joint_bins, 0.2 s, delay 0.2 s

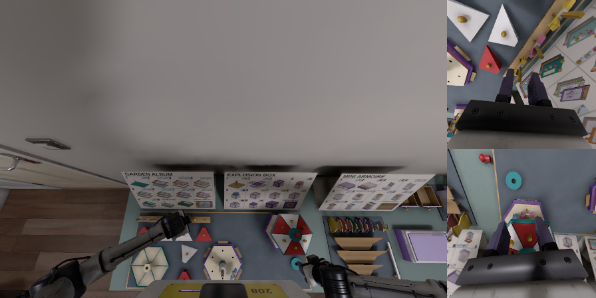R joints -2 74 -91 130 -4 -55 78, 22 -336 214, 0 0 -100, -25 97 0, 48. L joints -7 40 -58 115 15 -76 -5, 174 188 149, 0 0 -100, 92 40 0, 28. Torso joints 701. Base. Head 0 69. Camera 216 0 995, 36 0 -93, 0 -100 0

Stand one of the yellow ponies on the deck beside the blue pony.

128 128 128 128 128 128 128 129 135 125 120 122 129 130 112 76 128 128 128 128 128 128
